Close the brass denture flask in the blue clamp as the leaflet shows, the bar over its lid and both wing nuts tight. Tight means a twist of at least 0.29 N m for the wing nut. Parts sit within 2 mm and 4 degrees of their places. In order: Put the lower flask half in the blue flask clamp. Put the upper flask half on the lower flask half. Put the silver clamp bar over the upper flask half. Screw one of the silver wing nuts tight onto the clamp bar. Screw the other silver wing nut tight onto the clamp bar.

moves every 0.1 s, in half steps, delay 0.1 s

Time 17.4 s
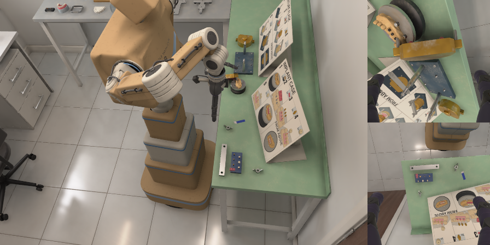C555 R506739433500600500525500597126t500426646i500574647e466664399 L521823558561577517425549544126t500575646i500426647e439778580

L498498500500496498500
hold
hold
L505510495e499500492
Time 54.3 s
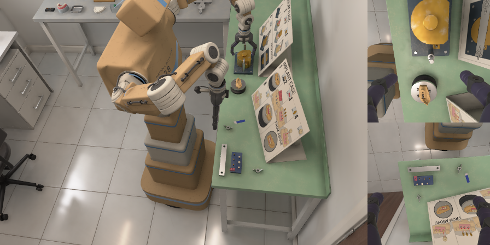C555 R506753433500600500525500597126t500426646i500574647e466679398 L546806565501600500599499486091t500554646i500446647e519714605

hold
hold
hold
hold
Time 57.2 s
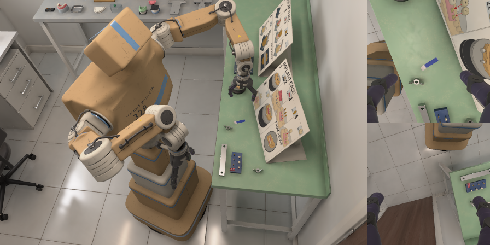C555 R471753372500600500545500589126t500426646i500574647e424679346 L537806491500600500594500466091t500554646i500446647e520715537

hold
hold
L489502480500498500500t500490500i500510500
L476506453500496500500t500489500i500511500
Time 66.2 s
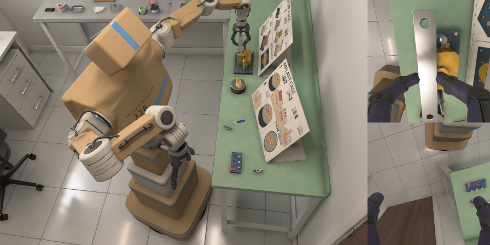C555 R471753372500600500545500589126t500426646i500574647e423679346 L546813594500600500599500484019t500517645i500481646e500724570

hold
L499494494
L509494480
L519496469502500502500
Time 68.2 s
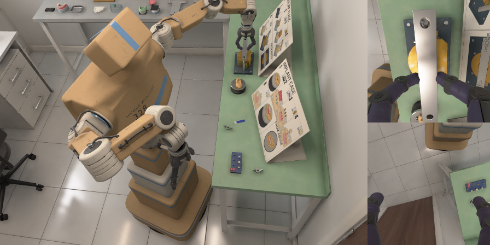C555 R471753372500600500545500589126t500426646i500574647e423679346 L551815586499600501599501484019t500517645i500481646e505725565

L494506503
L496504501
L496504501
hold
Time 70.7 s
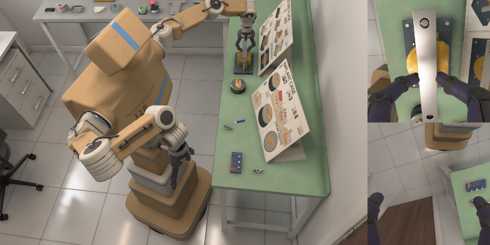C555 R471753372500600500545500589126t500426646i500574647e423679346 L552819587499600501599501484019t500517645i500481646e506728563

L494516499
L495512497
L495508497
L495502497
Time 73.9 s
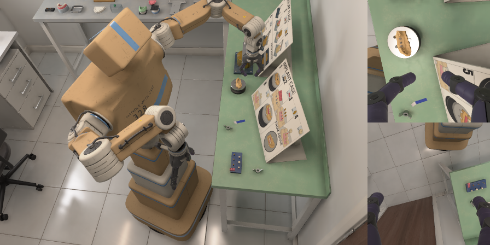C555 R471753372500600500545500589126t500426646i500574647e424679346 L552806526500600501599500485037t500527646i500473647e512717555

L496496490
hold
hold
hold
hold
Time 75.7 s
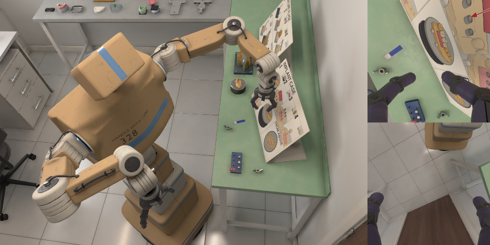C555 R448753336500600501563499578126t500426646i500574647e397679322 L559805469500600501593500464037t500527646i500473647e527717508

hold
hold
hold
hold
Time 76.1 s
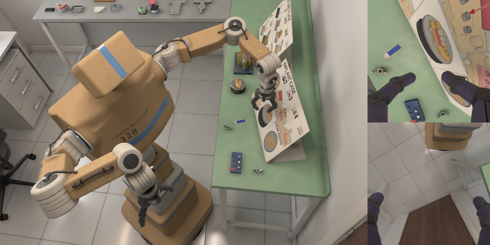C555 R449753339500600500563500578126t500426646i500574647e397679322 L560806470500600500593500464037t500527646i500473647e527717507

hold
hold
hold
hold
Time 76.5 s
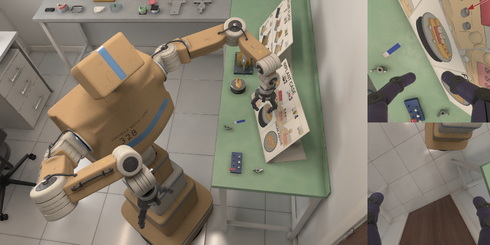C555 R448753338500600500563500578126t500426646i500574647e397679322 L560806470500600500593500464037t500527646i500473647e527717508

hold
L493500479500490500500t500498500i500504499
L487506456500480500500t500491498i500514496
L483512432500470500500t500496499i500507498
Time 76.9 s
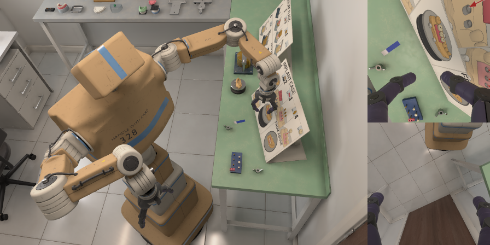C555 R448753338500600500563500578126t500426646i500574647e397679322 L559807466500600500596500471030t500524646i500477646e528718505

L480516416500462500500t500489497i500515495
L479520406500458500500t500503501i500494502
L478520402500456500500
L478520402500456498500
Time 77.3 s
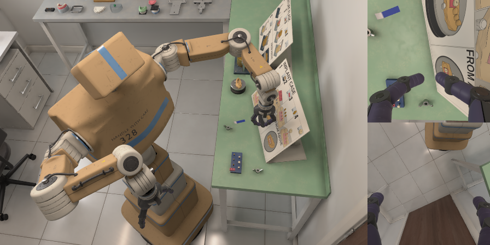C555 R449753338500600500563500578126t500426646i500574647e397679322 L556811447500600501600500499024t500521645i500481645e531721490

L478518400498456498500e501512407
L478518404498456498500e493508406
L478520402498456500500
L478524404500456500500
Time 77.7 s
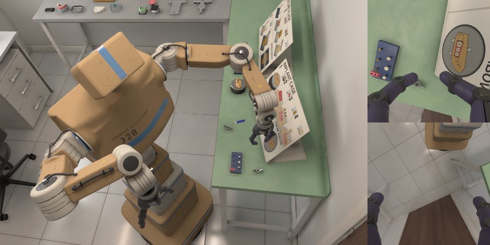C555 R448753338500600500563500578126t500426646i500574647e397678322 L552816427500600500595500531030t500524646i500477646e530724470

L479530410500458498500
L482544426500466498500
L487554447498476498500
L494550473498486498500
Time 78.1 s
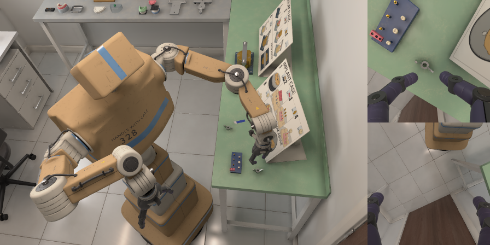C555 R448753338500600500563500578126t500426646i500574647e397679322 L549826410500600500584500554031t500524646i500476646e523732452

L497538492
L498522500
hold
hold
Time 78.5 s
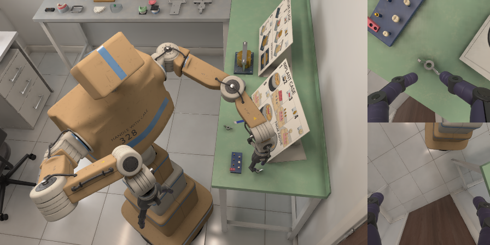C555 R448753338500600500563500578126t500426646i500574647e397679322 L549832409500600500583500556031t500524646i500476646e520737448

hold
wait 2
L495496507
hold
hold
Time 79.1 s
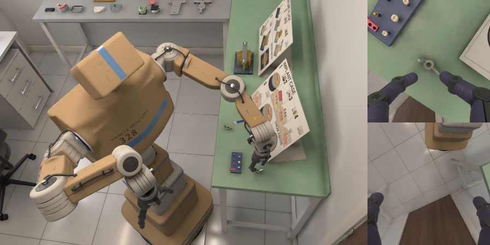C555 R448753338500600500563500578126t500426646i500574647e397679322 L549832409500600500583500555031t500524646i500476646e520736449

hold
L497512505
L497530505500498500500
L495542505
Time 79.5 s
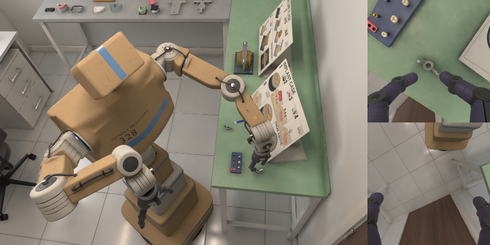C555 R448753338500600500563500578126t500426646i500574647e397679322 L549834409500600500583500556031t500524646i500476646e519739448

L496544503500498500500e464540465
L495538505e462542466
L496522503e467532473
L496510503e479518483
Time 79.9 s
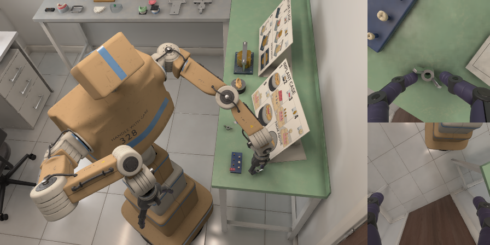C555 R448753338500600500563500578126t500426646i500574647e397679322 L549843410499600500582500557031t500524646i500476646e513746442

hold
L495498505
hold
hold
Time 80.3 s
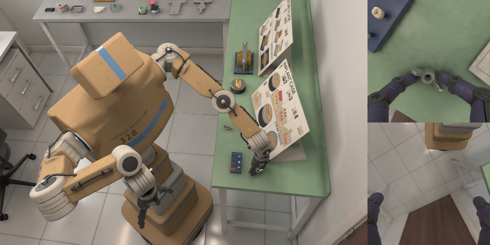C555 R448753338500600500563500578126t500426646i500574647e397679322 L549843409500600500582500557030t500524646i500477646e512747441

Lt500496500i500504500
hold
Lt500496500
Lt500496500i500504500
Lt500496500i500504500
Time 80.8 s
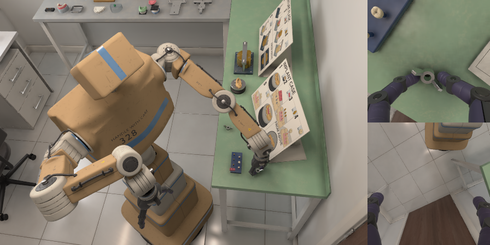C555 R448753338500600500563500578126t500426646i500574647e397679322 L549843409500600500582500557023t500520646i500480646e512747441

Lt500496500
Lt500496500i500504500
Lt500496500i500504500
Lt500499500i500501500
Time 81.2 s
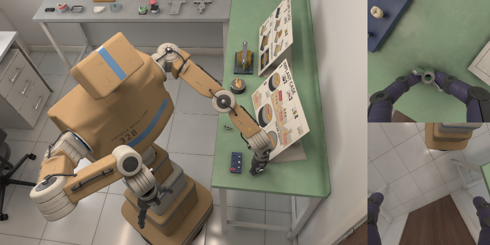C555 R448753338500600500563500578126t500426646i500574647e397679322 L549843409500600500582500557017t500516646i500483646e512747441

Lt500496498i500507497
Lt500491496i500514494
Lt500487494i500518492
Lt500488495i500517493
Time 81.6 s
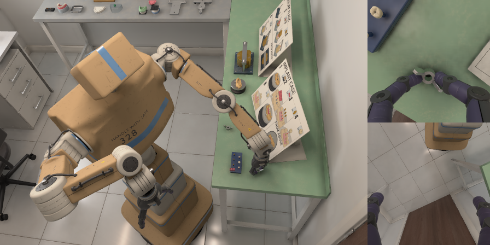C555 R448753338500600500563500578126t500426646i500574647e397679322 L549844409500600500582500557014t500515645i500484645e512747441

hold
Lt500489496
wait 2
L493472505
L493444505
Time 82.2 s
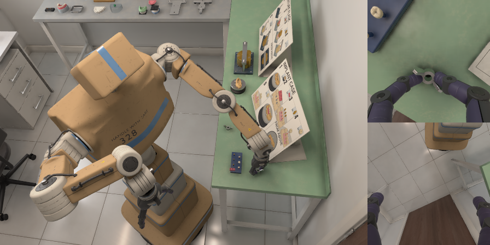C555 R448753338500600500563500578126t500426646i500574647e397679322 L549843409500600500582500557014t500515645i500484645e514745443

L497412507
L495394509
L494386513e534424535
L496390523e526420536
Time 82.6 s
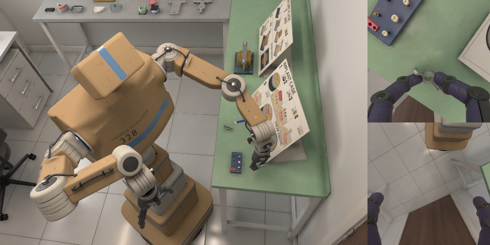C555 R448753338500600500563500578126t500426646i500574647e397679322 L549826410501600499583500556014t500515645i500484645e524731453

L500402549e527416552
L503426570e521434566
L504452574e516456562
L502476561
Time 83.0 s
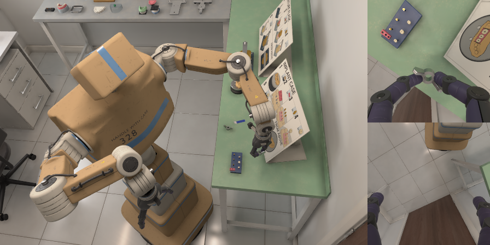C555 R448753338500600500563500578126t500426646i500574647e397679322 L550808420501600500583500556014t500515645i500484645e529717468

L499490533
hold
hold
L496496501
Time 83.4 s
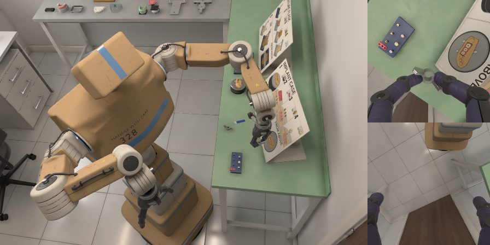C555 R449753338500600500563500578126t500426646i500574647e397679322 L550806425500600500583500556014t500515645i500484645e530716471

B500501501
B500507509
B499518523
B499531539
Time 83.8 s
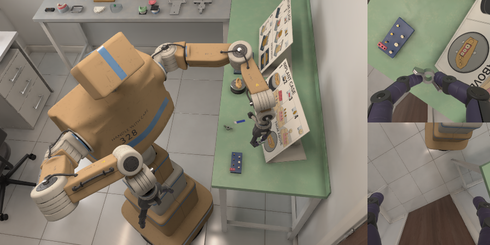C555 R451753339500600501561499579126t500426646i500574647e402679325 L551806429500600500581500558014t500515645i500484645e530716478

B498542552
B497552565
B496558572
B495559573
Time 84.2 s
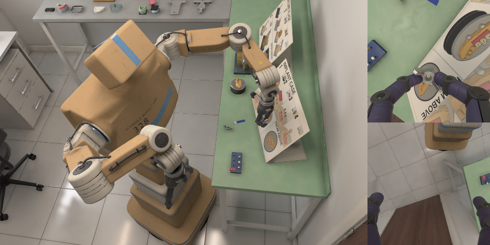C555 R476753363500600500548500588126t500426646i500574647e433679343 L561806468500600500571500570014t500515645i500484645e532716516

B496554568
B497550563
B498541551
B498529535
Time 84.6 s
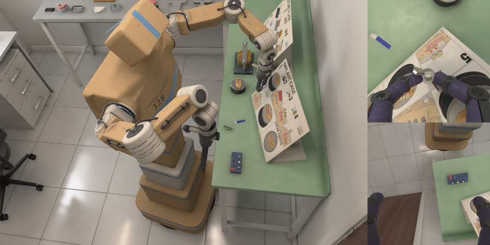C555 R500753396500600500530500595126t500426646i500574647e459679364 L563806514500600500556500583014t500515645i500484645e527716552

B499515518
hold
L495494493502500500500
hold
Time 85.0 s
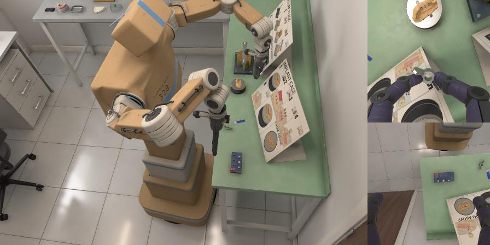C555 R504753404500600500526500597126t500426646i500574647e463679369 L562806525500600500553500585014t500515645i500484645e525716559

hold
hold
hold
hold
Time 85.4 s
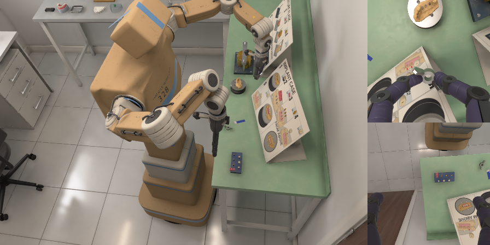C555 R505753405500600500526500597126t500426646i500574647e464679369 L562806526500600500553500585014t500515645i500484645e525716559

hold
L489498520500510500500
L481500546500524500500
L475502573500536500500
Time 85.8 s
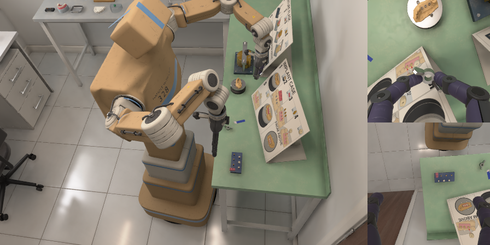C555 R505753404500600500526500597126t500426646i500574647e464679369 L561806528500600500557500583014t500515645i500484645e524716563

L470504590500546500500
L465504599502550502500
L465504597502550502500
L467504595502550502500
